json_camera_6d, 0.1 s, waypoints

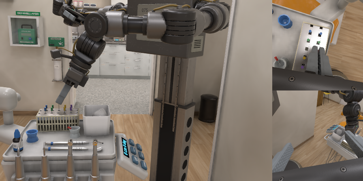R -243 -307 1121, 66 54 -53, -55 -14 -82, 110. L -252 31 817, -52 84 14, -18 -26 95, 2. Camera 346, 4 -96 -26
{"right": {"position": [-0.243, -0.307, 1.121], "rotation": [0.515, -0.833, -0.204, -0.550, -0.138, -0.824], "gripper": 0.110}, "left": {"position": [-0.252, 0.031, 0.817], "rotation": [-0.837, -0.466, -0.286, -0.177, -0.264, 0.948], "gripper": 0.002}}

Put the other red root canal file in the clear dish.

{"right": {"position": [-0.242, -0.307, 1.121], "rotation": [0.515, -0.833, -0.203, -0.549, -0.139, -0.824], "gripper": 0.110}, "left": {"position": [-0.230, 0.008, 0.790], "rotation": [-0.840, -0.459, -0.290, -0.185, -0.260, 0.948], "gripper": 0.000}}
